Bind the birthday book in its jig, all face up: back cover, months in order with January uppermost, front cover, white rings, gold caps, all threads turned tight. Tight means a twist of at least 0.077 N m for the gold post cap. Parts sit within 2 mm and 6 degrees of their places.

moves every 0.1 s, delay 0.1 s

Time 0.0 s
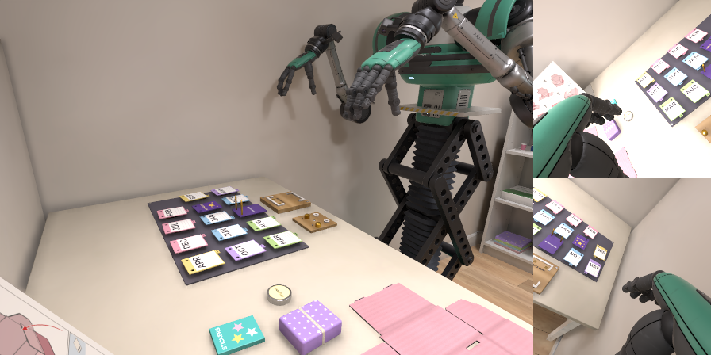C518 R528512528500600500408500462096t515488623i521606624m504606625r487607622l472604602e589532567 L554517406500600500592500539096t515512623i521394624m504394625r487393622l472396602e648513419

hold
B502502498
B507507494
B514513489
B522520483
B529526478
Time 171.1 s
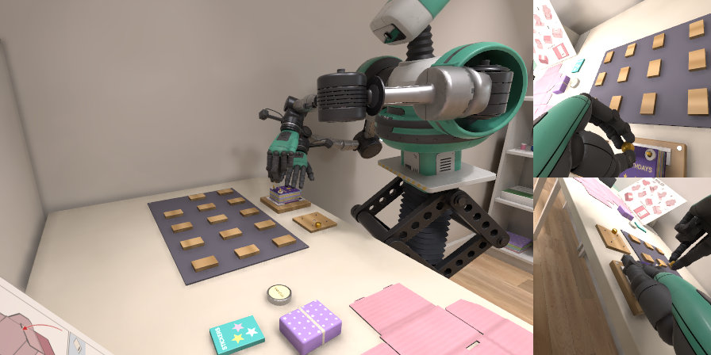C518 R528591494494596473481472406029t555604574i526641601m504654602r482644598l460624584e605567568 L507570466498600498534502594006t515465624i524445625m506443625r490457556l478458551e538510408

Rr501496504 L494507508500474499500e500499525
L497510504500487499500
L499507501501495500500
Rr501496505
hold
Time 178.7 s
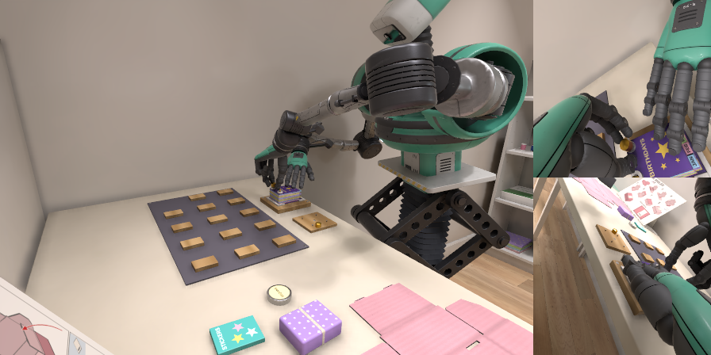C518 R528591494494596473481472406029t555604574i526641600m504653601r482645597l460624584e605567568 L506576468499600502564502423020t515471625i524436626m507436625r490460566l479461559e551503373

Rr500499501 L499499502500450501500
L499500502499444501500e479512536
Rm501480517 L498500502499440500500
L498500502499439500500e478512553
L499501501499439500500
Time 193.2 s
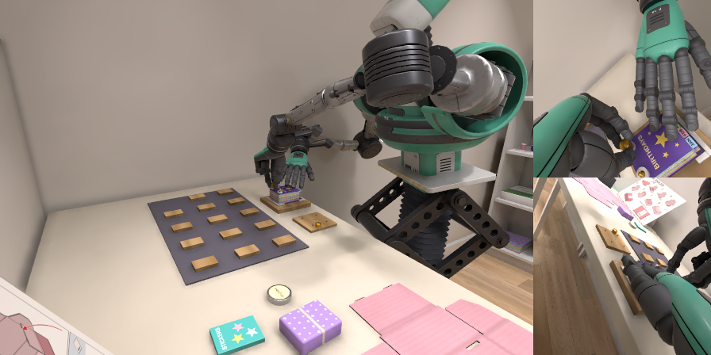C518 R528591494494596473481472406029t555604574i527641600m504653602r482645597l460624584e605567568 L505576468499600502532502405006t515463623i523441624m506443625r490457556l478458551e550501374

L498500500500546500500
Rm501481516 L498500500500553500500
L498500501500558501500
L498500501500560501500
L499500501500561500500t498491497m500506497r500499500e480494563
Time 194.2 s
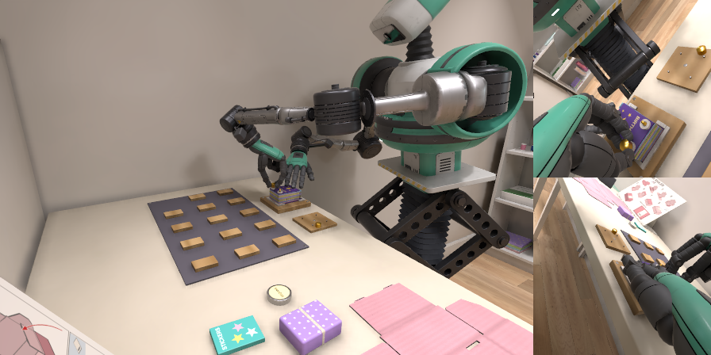C518 R528591494494596473481472406029t555604574i527642600m505653602r482645597l460624584e605567568 L505576469503600502400503504006t514463624i523441624m506443625r490457556l478458551e538517417

L499500500498531501500e501490518
L499499499498516501500
Ri500502497
Lt499494498i500502500m500503499
hold
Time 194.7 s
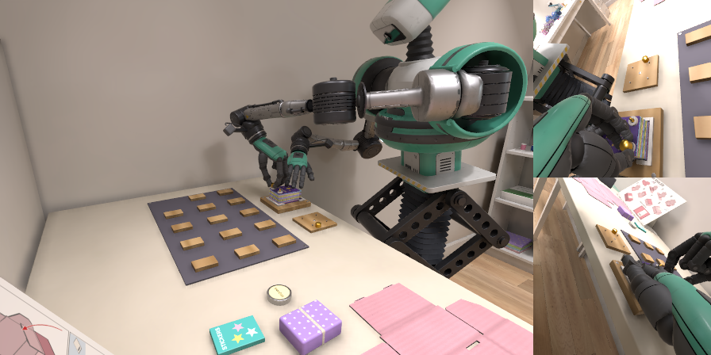C518 R528591494494596473481472406029t555604574i527641600m505653602r482645597l460624584e605567568 L505576469503600499413503550006t514464624i523442624m506443625r490457556l478458551e538514426

hold
hold
hold
L498499499
hold
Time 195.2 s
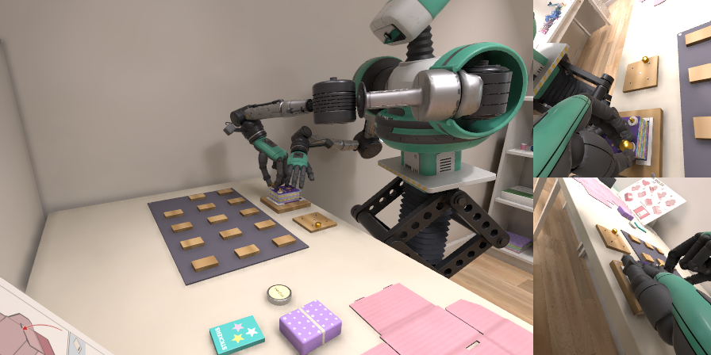C518 R528591494494596473481472406029t555604574i526641600m505654602r482645597l460624584e605567568 L505576469502600499413502549007t514464624i523441625m506443625r490457556l478458551e538514426

Lt499493498i499503499m500505498
Lt500492497i499504498m500506497
Lt500493498i499504499m500505498
Lt500497499i500501500m500502499
Rr500499502 Lt500501500i500499500m500499500
Lt500502500i500498500m500499500
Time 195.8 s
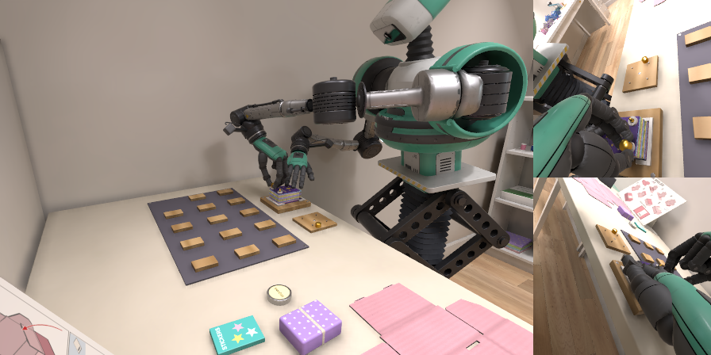C518 R528591494494596473481472406028t555604574i526641600m504653602r482645597l460624584e605567568 L505576469502600499413502549007t513464623i523441625m506442626r490457556l478458551e538514426

Rr500499501 Lt500502500i500498500m500498500
Rr500496504 Lt500502500i500498500m500498500
Rr500495505 Lt500503500i500497500m500497500
Rr499500499 Li500499500m500498499
hold
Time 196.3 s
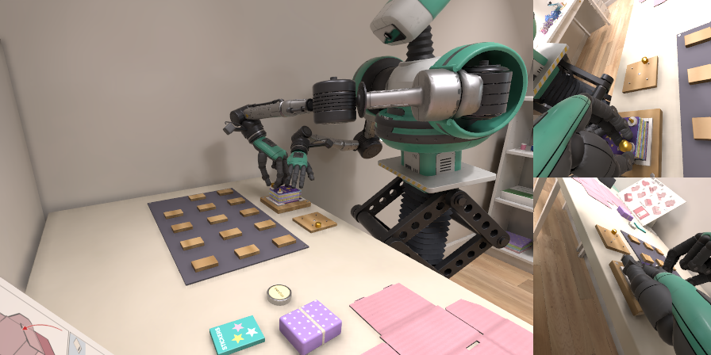C518 R528590494493596472481472406028t555604574i526641600m504652603r483643600l460624584e605567568 L505576469502600499413502549014t513467624i523438625m506438626r490457556l478458551e538514426

Rr499501497 Lt501501500m500498500r500501502l500501501
Rr500501497 L500500500501499500500i500499500r500502503l500502504
Rm501483516r500501497 L500500500501488500500t501502501r500503504l500501503
Rr500500497 L499499500500475500500m501500500r500501506l501501505
Rr500500497 L499499499500459500500t501501501r500500504e498505477
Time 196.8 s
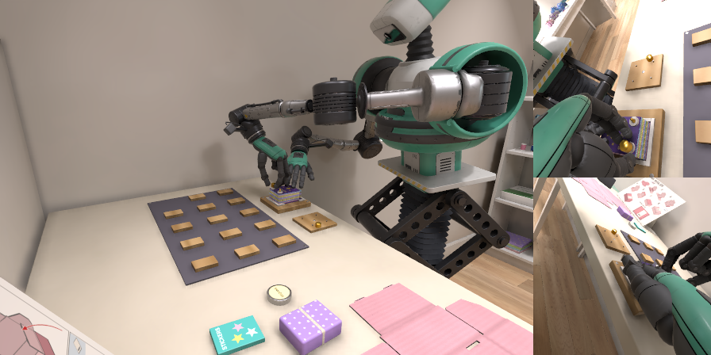C518 R528591494493596472481472406028t555604574i526641600m504653602r482644599l460624584e605567568 L505576469502600499408502539019t514470624i523437625m506436626r490460560l478460554e538514425

Rm501481517 L500499498500448500500r500500504l501501504
Rr499503495 L500499497501441499500t501500500l500500502e501506446
Rr500501500 L500499498501440499500r500500502l500500502
Rm500481517r500502500 L500499498501439500500e512504435
L501500499501439500500r500500501
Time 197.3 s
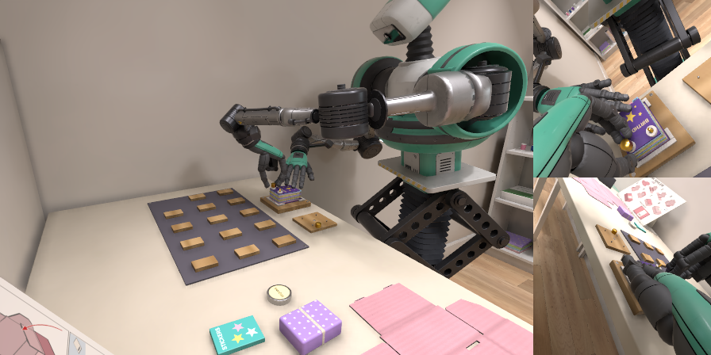C518 R528591494494596472481472406029t555604574i526641600m505654602r482646594l460624584e605567568 L505575468502600500415502448019t515470625i523437625m507436626r490459565l478461559e538517405

Rm500481516r500498503 L501500499501439500500e522496439
Rr500498503 L501501499501441500500
Rm500482515 L501500500502447500500e521484458
L501500500502454500500e515475472
L501500500501459500500i500500501
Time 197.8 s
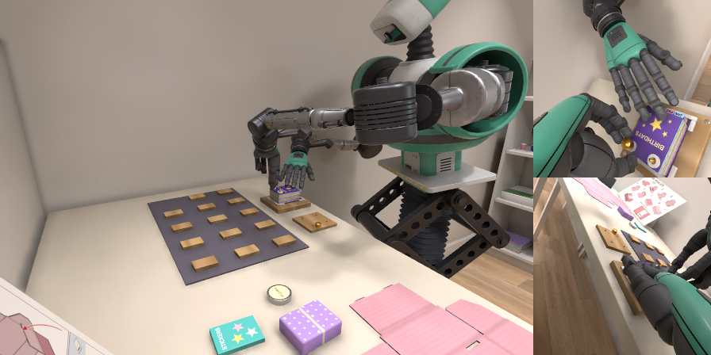C518 R528591494494596472481472406028t555604574i526641600m504653602r482645597l460624584e605567568 L505575468500600502500502400019t515470625i523436625m507436626r490460566l479461560e548514377

Rr500500499 L501500500500462500500
Rm501481516 L501500501500464500500
Rm501481517r500499501 L501500501501466500500e502493498
L501501501500464500500
Rm501480517 L499501500500459500500
